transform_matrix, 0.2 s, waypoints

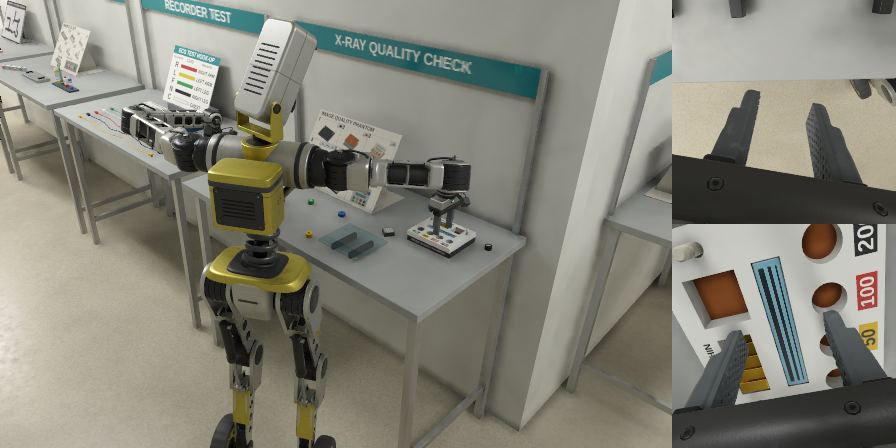R 370 -487 53, 0 1 -100, -87 49 0, 60. L 440 355 115, 0 0 -100, -69 -72 0, 38. Base. Camera -1293 -584 984, 84 23 -49, 27 -96 0
right matrix: -0.492 -0.871 0.000 0.370 -0.871 0.492 0.007 -0.487 -0.007 0.004 -1.000 0.053; gripper: 0.060
left matrix: 0.722 -0.692 0.000 0.440 -0.692 -0.722 -0.003 0.355 0.002 0.002 -1.000 0.115; gripper: 0.038
base: 0.000 0.000 0.000

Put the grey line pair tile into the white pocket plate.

right matrix: -0.476 -0.879 0.000 0.370 -0.879 0.476 0.007 -0.482 -0.007 0.004 -1.000 0.068
